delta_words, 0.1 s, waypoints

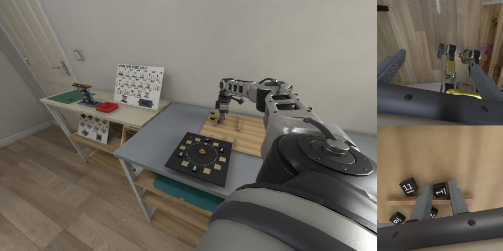R 195 397 640, 0 100 0, -18 0 -98, 28. L -425 107 -88, 0 100 0, 66 0 75, 110. Base. Head -49 34. Camera 424, 0 57 82, 100 0 0

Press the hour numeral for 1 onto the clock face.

R down 2 tipaway 0 L right 0 B500500500 E501500
